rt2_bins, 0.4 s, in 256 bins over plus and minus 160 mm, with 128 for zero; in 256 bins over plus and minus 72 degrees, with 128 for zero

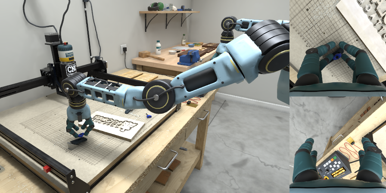R 570 13 209, 0 0 -100, 0 100 0, 112, tips 19 -66 131, 19 66 131, -19 66 131, -19 -66 131. L 387 726 44, 23 7 -97, 19 -98 -3, 7, tips 19 10 131, 19 -13 131, -19 -19 131, -19 17 131. Camera -309 598 481, 90 -18 -40, -20 -98 0

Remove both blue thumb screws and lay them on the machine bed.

0 128 128 128 128 128 128 0 128 128 128 128 128 128 128 128 128 128 128 128 119 135 129 128 122 218 255 128 117 122 128 142 120 128 146 121 128 110 120
